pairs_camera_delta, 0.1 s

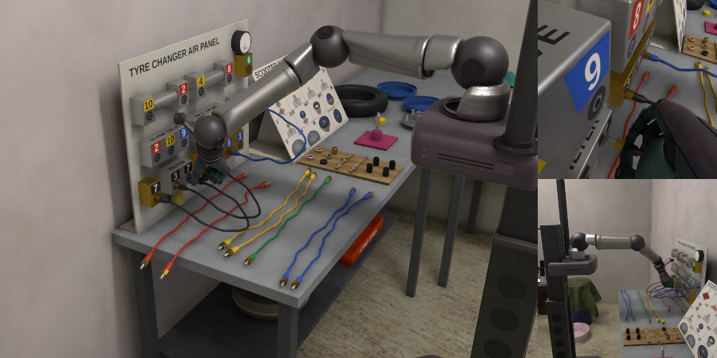R -187 14 1605, -45 77 46, 48 -23 85, 1, tips 18 35 106, 18 57 108, 6 45 63, -10 42 56, -22 42 50. Base. Camera 1616, 1 -89 -45

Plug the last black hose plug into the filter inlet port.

position x=-4 y=-2 z=+2 grip=-1 thumb thumb_x=+1 thumb_y=+13 thumb_z=-7 index index_x=+3 index_y=-15 index_z=-9 middle middle_x=+0 middle_y=+0 middle_z=+0 ring ring_x=+0 ring_y=+0 ring_z=+0 little little_x=+0 little_y=+0 little_z=+0 | base forward=+0 left=+0 turn_left=+0.0
